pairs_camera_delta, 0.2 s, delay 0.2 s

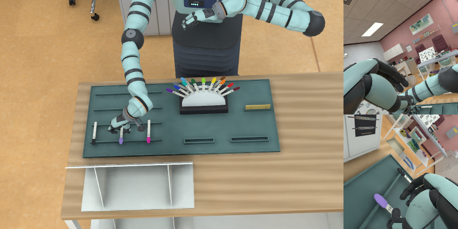R -205 75 1870, 3 57 82, -100 2 2, 10, tips 14 23 91, 15 56 91, 5 36 62. L 58 -329 1736, -63 44 63, 65 -13 74, 16, tips 13 -25 104, 20 -53 105, 5 -53 105. Base. Camera 1605, -6 -57 -82

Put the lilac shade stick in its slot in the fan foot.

R: position x=+0 y=-1 z=+2 rotation rx=-0.1 ry=+0.0 rz=-0.1 grip=+1 thumb thumb_x=+0 thumb_y=+0 thumb_z=+0 index index_x=+1 index_y=+0 index_z=+0 middle middle_x=+0 middle_y=+0 middle_z=+0 | L: position x=+0 y=+0 z=+0 thumb thumb_x=+0 thumb_y=-1 thumb_z=+0 index index_x=+0 index_y=+0 index_z=+0 middle middle_x=+0 middle_y=+0 middle_z=+0 | base forward=+0 left=+0 turn_left=+0.0
